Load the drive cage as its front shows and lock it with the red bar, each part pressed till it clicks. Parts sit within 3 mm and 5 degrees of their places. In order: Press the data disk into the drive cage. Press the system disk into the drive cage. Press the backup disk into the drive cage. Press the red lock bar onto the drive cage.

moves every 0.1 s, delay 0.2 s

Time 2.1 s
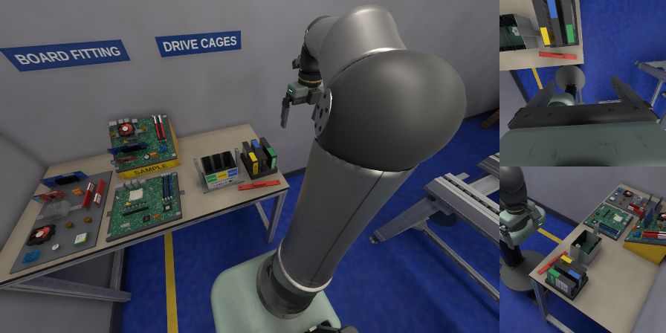C548 R538581373500600500593500536110e525520284

hold
R500498500
R500493500e500493500
R500487500e500485500
R500481500e500480500
R500476500e500479500
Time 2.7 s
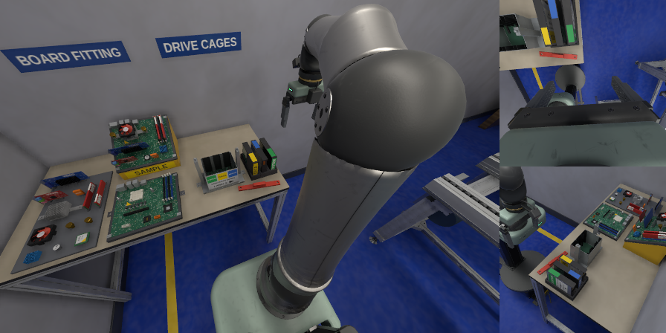C548 R538581373500600500593500536110e525520284

R500473500e500479500
R500477500e500480500
R500480500e500480500
R500481500e500480500
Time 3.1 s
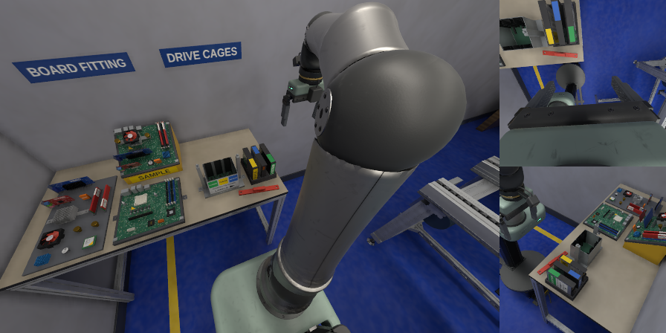C548 R538579373500600500593500536110e525520284

R500480500e500480500
R500481500e500480500
R500481500e500480500
R500481500e500480500
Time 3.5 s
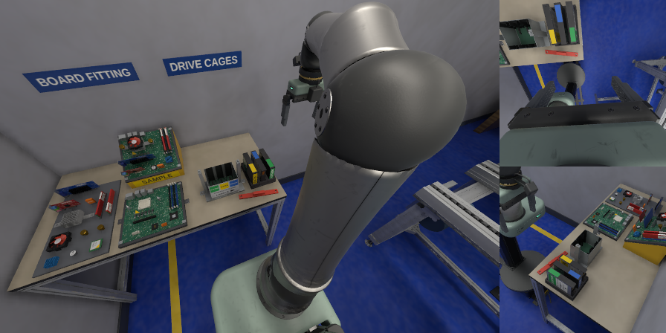C548 R538579373500600500593500536110e525520284

R500480500e500480500
R500480500e500480500
R500482500e500480500
R500486500e500480500
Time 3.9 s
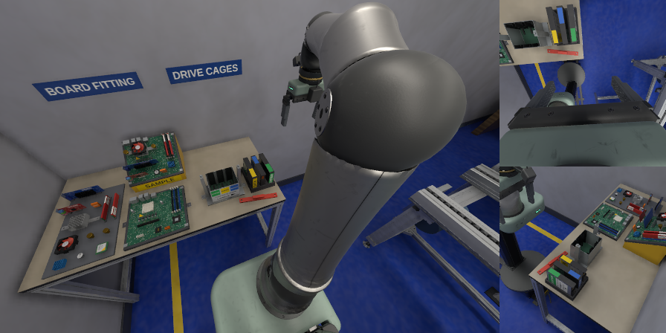C548 R538579373500600500593500536110e525520284

R500492500e500486500
hold
hold
R500499500
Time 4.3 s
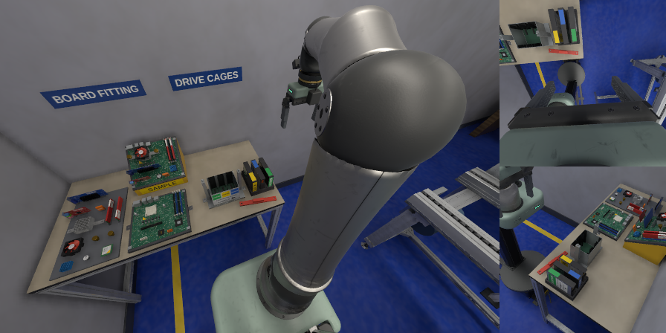C548 R538581373500600500593500536110e525520284

hold
hold
R494507502503503501500
R487516504506507502460
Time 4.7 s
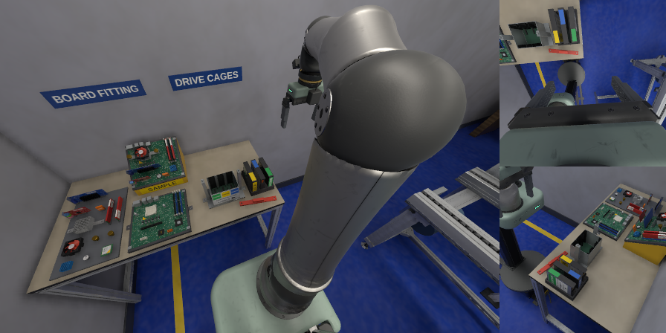C548 R538581373500600500593500536110e525520284

R480527505509511502460
R477537507512513503460
R477542507514513503460
R478543507514511502500
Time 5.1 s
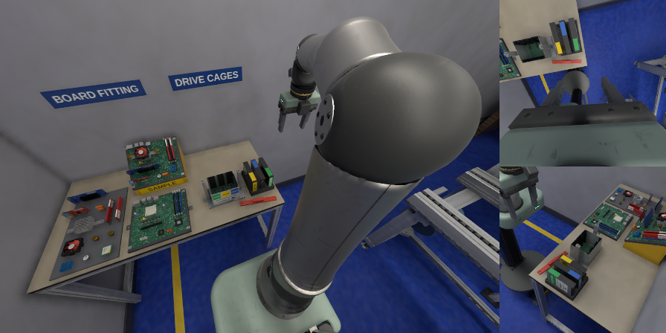C548 R530593376497599513598500521061e523520279

R479544507513509502500
R480544507513506502500
R480544507514503501500
R480544506514500501500
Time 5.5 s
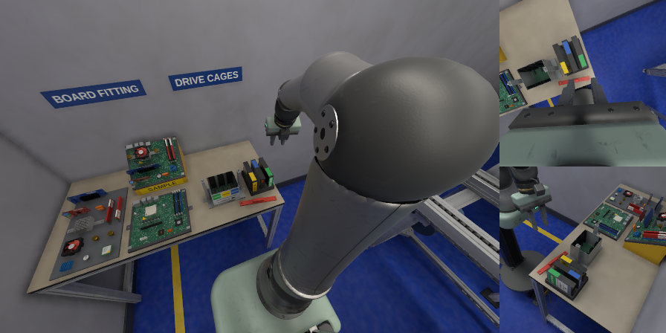C548 R520615379498593536600500506031e522519277

R479544506513497501500
R480544507513494501500
R480545507514491502500
R480545506514489502500
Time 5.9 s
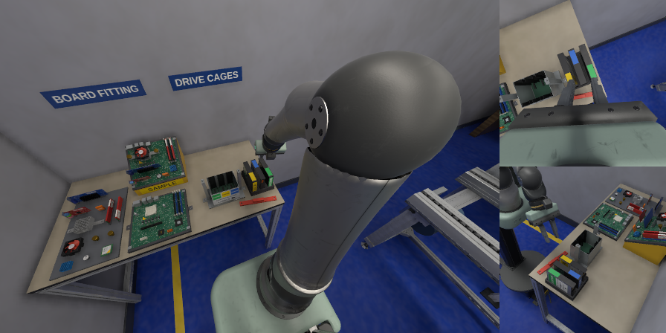C548 R512632382494585552599500511031e522520285

R481544506513488502500e519517554
R479543505512486503500e518523560
R482539504510488503500e516527557
R488534503507492503500
